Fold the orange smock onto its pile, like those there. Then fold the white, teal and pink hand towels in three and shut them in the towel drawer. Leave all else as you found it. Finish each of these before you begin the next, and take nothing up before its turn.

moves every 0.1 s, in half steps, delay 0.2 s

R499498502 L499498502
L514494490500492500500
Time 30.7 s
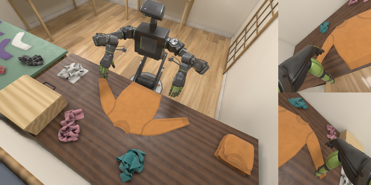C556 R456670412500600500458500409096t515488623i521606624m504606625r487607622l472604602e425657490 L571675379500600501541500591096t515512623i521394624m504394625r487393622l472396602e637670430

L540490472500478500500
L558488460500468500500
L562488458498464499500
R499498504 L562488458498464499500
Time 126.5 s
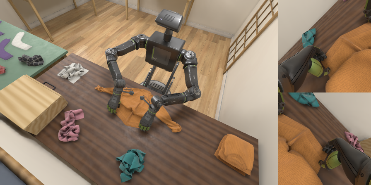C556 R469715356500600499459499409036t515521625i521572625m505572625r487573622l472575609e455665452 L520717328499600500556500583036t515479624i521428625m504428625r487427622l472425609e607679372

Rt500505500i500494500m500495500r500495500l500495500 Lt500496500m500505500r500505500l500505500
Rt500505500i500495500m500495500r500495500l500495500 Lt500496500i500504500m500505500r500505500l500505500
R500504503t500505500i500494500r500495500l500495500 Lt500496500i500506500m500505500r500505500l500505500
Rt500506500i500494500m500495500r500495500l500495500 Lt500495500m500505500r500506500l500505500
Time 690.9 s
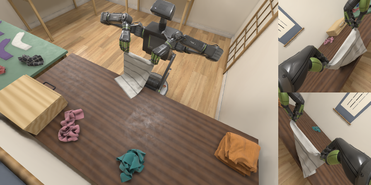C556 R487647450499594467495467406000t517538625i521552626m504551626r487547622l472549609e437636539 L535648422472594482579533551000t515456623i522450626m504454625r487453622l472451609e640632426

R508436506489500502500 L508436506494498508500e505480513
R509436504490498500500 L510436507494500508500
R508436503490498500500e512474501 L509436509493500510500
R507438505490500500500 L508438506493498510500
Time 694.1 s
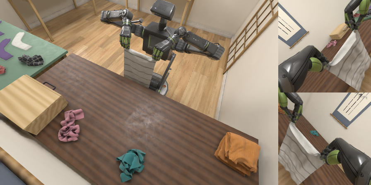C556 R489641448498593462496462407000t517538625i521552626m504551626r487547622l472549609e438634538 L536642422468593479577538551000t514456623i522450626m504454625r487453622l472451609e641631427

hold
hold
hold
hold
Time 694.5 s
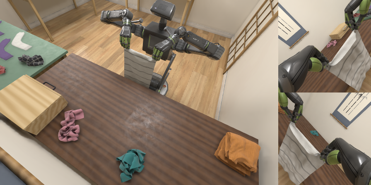C556 R489641448498593462496462407000t517538625i521552626m504551626r487547622l472549609e438634538 L536642422468593479577538551000t514456623i522450626m504454625r487453622l472451609e641631427

hold
hold
hold
hold
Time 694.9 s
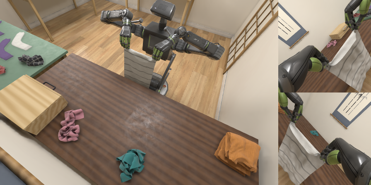C556 R489641448498593462496462407000t517538625i521552626m504551626r487547622l472549609e438634538 L536642422468593479577538551000t514456623i522450626m504454625r487453622l472451609e641631427

hold
hold
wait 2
B501500500
B508500501
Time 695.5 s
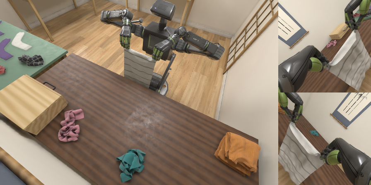C556 R489641448498593462496462407000t517538625i521552626m504551626r487547622l472549609e438634538 L536642422468593479577538551000t514456623i522450626m504454625r487453622l472451609e641631427

B521500502
B535500504
B546501505
B550501506
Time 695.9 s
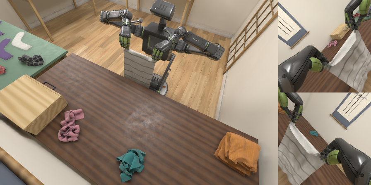C556 R487640445498592462496462408000t517538625i521552626m504551626r487547622l472549609e436634534 L534641418468592479577539551000t514456623i522450626m504454625r487453622l472451609e640631424

B548501505
B540501504
B527500503
hold
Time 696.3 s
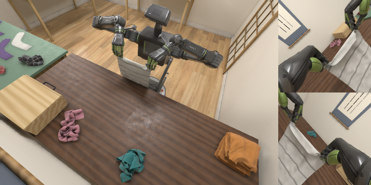C556 R477641423499593463498463407000t517538625i521552626m504551626r487547622l472549609e426634515 L525642397469593479576538553000t514456623i522450626m504454625r487453622l472451609e631631408

hold
hold
hold
hold
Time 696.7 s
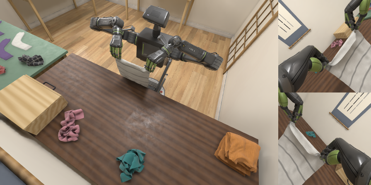C556 R476641421499593462498462407000t517538625i521552626m504551626r487547622l472549609e422634508 L524641395468592478576538553000t514456623i522450626m504454625r487453622l472451609e629631403

hold
hold
hold
hold
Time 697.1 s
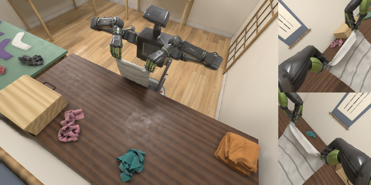C556 R475641419499593463498463407000t517538625i521552626m504551626r487547622l472549609e422634508 L523642394469593479576538553000t514456623i522450626m504454625r487453622l472451609e629631402

hold
hold
hold
hold
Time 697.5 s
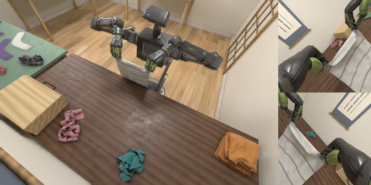C556 R475641420499593462498462407000t517538625i521552626m504551626r487547622l472549609e422634508 L523642394469593479576538553000t514456623i522450626m504454625r487453622l472451609e629631402

hold
hold
hold
hold
